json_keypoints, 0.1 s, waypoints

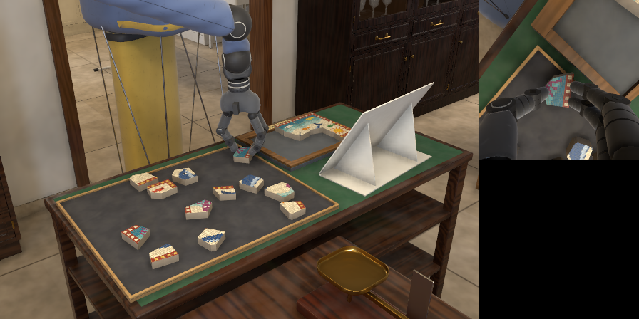R 644 -413 48, 2 7 -100, 94 34 4, 35, tips 0 -30 177, 15 28 178, -15 28 178. Camera 1422 -1536 710, -51 73 -46, 82 57 -2
{"arm": {"points": [641.5, -420.8, 167.2, 618.4, -422.1, 46.3, 670.0, -403.5, 48.7], "thumb": [0.0, -29.6, 176.8], "index": [15.2, 28.0, 177.7], "middle": [-15.2, 27.7, 178.2]}}

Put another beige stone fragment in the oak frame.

{"arm": {"points": [641.2, -421.1, 166.5, 618.3, -422.2, 45.6, 669.6, -403.7, 48.0], "thumb": [0.0, -29.5, 177.4], "index": [15.2, 28.9, 177.9], "middle": [-15.2, 28.2, 178.3]}}
